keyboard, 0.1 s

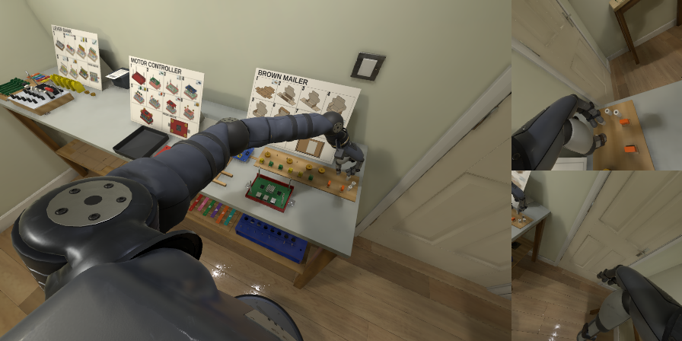R 545 290 -116, 0 100 0, 62 0 78, 96, tips 15 -12 123, 21 106 124, 4 106 125, -13 107 122, -28 104 102. L 327 557 457, 0 100 0, -100 0 9, 18, tips 15 -30 125, 24 -63 125, 6 -63 126, -10 -40 66, -21 -39 60. Base. Head 38 50. Camera 621, 0 77 64, 100 0 0

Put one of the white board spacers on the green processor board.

L> d13 s9 x1
